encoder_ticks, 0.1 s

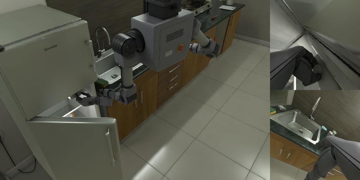R joints -25 44 124 23 -58 28, 382 -398 1049, 0 0 -100, 100 0 0, 96, tips 15 -12 123, 26 105 124, 5 106 125, -16 106 122, -40 102 103. L joints -1 -3 68 63 53 29, 489 357 960, 99 15 0, 15 -98 -9, 24, tips 15 -25 124, 22 -66 126, 5 -63 125, -12 -56 122, -30 -57 110. Torso joints 660. Base. Camera -731 756 1943, 62 -47 -62, -63 -78 -4
1763,2547,3464,2306,1394,2363,96,15,-12,123,26,105,124,5,106,125,-16,106,122,-40,102,103,2033,2018,2822,2765,2646,2374,24,15,-25,124,22,-66,126,5,-63,125,-12,-56,122,-30,-57,110,660,0,0,2048

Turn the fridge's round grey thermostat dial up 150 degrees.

1761,2549,3464,2306,1395,2365,96,15,-12,123,26,105,124,5,106,125,-16,106,122,-40,102,103,2020,2016,2833,2764,2645,2375,26,15,-24,124,22,-66,125,5,-65,125,-12,-59,122,-31,-59,110,660,0,0,2048
